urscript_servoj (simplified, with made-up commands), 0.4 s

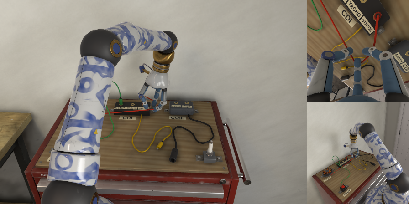R joints 7 39 -24 74 23 80 41, 555 -145 80, -7 19 -98, 27 -94 -21, 25, tips 0 -22 146, 18 11 146, -17 9 146. Torso joints 579. Base. Camera -283 -184 620, 85 4 -53, 4 -100 0
servoj([0.1184, 0.6802, -0.4153, 1.2835, 0.4086, 1.3968, 0.7183])
rq_move(210)
set_thumb([0.000, -0.022, 0.146])
set_index([0.018, 0.011, 0.146])
set_middle([-0.017, 0.009, 0.146])
set_torso([0.579])
set_base([0.000, 0.000, 0.0000])

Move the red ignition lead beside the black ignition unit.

servoj([0.1484, 0.7489, -0.4558, 1.1840, 0.4655, 1.4909, 0.9624])
rq_move(159)
set_index([0.019, 0.012, 0.147])
set_middle([-0.044, 0.043, 0.148])
